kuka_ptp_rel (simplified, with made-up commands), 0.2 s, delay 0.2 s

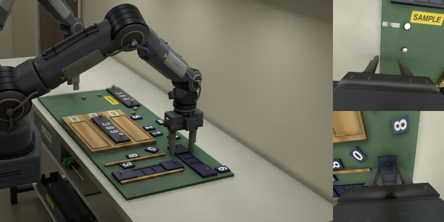R joints 7 54 9 76 -35 54 -70, 573 -213 26, 0 0 -100, 100 0 0, 56. L joints 13 32 -15 100 -15 41 -14, 440 385 55, 0 0 -100, 0 -100 0, 57. Torso joints 469. Base. Camera -213 -1474 726, 46 81 -36, 88 -48 6

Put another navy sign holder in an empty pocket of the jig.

R: PTP_REL {A1 0.16, A2 0.13, A3 0.12, A4 -0.12, A5 0.15, A6 0.04, A7 -0.17}
R: GRIP(38.6)
